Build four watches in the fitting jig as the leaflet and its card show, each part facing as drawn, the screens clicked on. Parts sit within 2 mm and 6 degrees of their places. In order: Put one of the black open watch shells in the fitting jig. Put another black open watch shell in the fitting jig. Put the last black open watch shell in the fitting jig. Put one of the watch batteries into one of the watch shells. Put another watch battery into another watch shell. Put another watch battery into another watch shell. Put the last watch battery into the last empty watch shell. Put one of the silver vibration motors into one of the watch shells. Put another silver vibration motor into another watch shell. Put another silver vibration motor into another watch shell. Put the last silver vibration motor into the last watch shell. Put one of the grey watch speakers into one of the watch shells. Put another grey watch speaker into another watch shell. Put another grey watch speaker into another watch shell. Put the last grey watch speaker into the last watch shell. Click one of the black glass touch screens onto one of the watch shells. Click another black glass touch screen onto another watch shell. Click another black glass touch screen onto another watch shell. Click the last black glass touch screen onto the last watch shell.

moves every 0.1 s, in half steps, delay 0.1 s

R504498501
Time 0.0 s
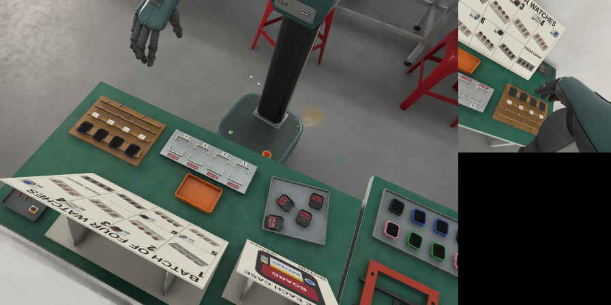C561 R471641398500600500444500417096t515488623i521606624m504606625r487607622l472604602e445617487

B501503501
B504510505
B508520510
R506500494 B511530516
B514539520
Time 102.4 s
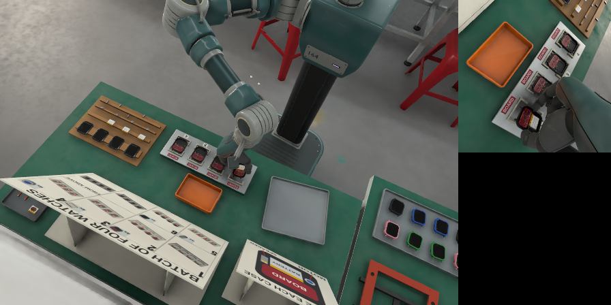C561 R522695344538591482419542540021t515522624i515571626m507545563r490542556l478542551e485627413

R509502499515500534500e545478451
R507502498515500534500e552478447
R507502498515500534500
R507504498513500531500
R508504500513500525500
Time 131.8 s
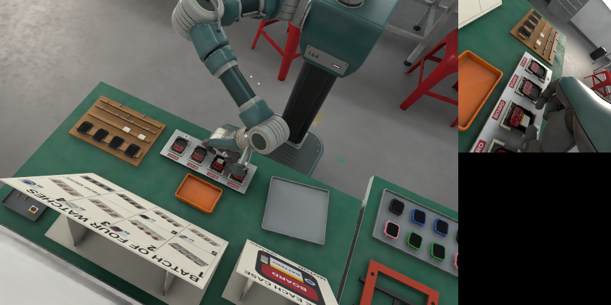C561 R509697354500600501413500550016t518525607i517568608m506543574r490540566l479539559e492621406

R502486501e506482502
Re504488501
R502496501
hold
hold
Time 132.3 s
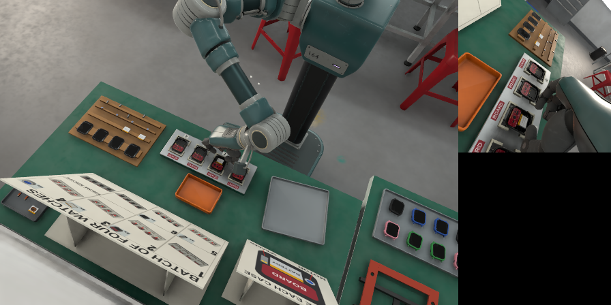C561 R509696354500600501413500550016t518525607i517568608m506543574r490540566l479539559e493619406

Rt500500501i500501502
Rt500494508i498508510
Rt500481516i498522516
Rt499470515i498529513
Rt498470507i500523505
Rt499482501i501512500
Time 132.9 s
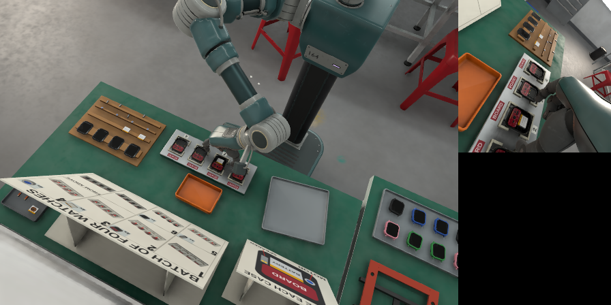C561 R509696354500600501413500550054t517501624i514596625m506543574r490540566l479539559e493619406

Rt499492499i501506499
Rt499497499
hold
R502500494498496499500t500509501i500494501
R497500482497490501500t500515501i500489501
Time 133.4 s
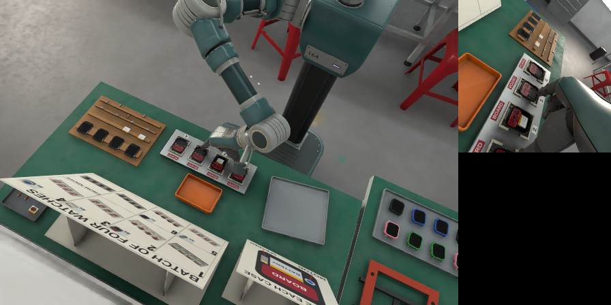C561 R509696354500600501413500549071t515488623i515605624m506543574r490540566l479539559e493619406

R496498480497490501500t500516501i500488501
R499498489500494500500t500513500i500492499
Rt500513500i500491499
Rt500507500i500489500
Ri500498500
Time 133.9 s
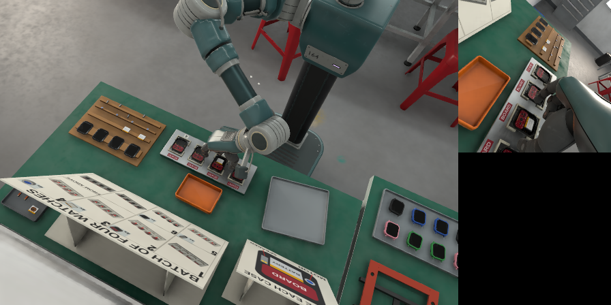C561 R508696351500600500410500544039t516511624i515587625m506543574r490540566l479539559e494619405

Rt500506500i500496500m500500499r500500499l500500499
Rt499500500m500500501r500500499l501500500
Rt499500500m500500501
Rt500505500i500493500m500500499r500500499l500500499
R504504501t501501500i500498500m499500500r500500501l500500501
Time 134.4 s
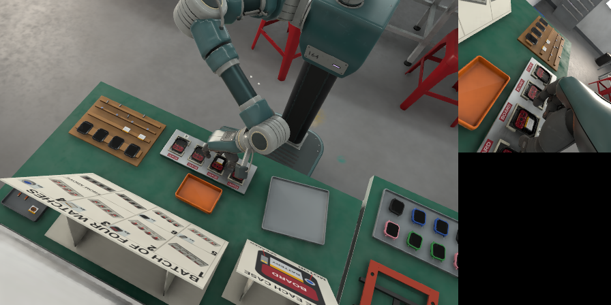C561 R508696351500600500410500544033t515514624i515581625m506543575r490540565l479539559e494619405

R504510501t501506500i500494500m500500499r500500499l500500499
R503514503t500498500i500501500m500500501r500500501l500500501
R501514503
R502512501
R502508501
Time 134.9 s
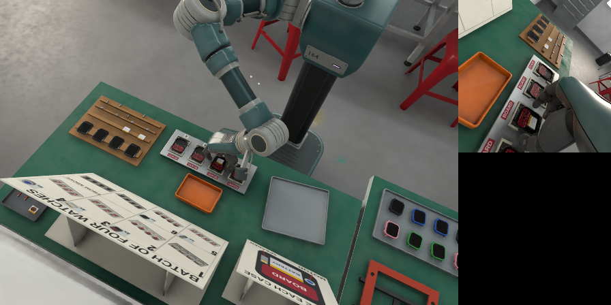C561 R508699351500600500410500544030t515516624i515578625m506543574r490540566l478539560e494620405

Rt500499500
hold
R502500501t500503500i500497500
Rt500505500i500495500
Rt500505500
Rt500505500i500496500
